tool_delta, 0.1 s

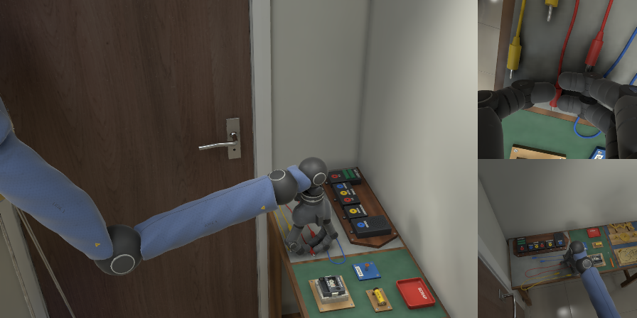R 157 1090 1214, 0 100 0, 92 0 39, 1, tips 0 -13 158, 15 10 160, -15 10 160. Base. Camera 1092, -2 54 84, 100 4 0

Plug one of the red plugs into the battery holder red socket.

R500500500500500500499t500517489i500486492m500485491
